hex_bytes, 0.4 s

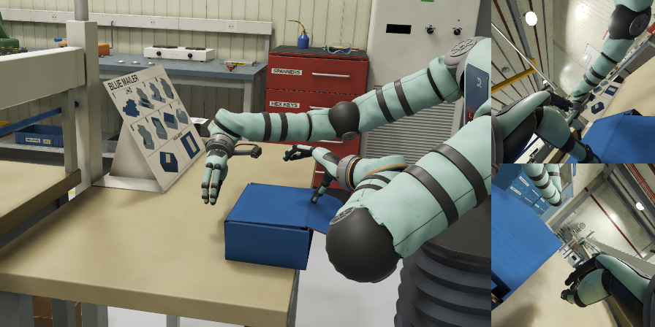R -52 394 1032, -9 91 -41, -20 -42 -89, 7, tips 12 29 105, 17 49 106, 3 49 105. L 130 329 1006, -51 70 51, 49 72 -50, 81, tips 12 11 103, 18 -88 105, 3 -89 105. Base. Camera 1255, 1 29 96, 100 -4 0

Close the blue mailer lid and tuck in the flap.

90766D59C8D97BECD2C647FF7948077FD8658028008667FF8047FF801800800800000800800800800800800800800800800800800
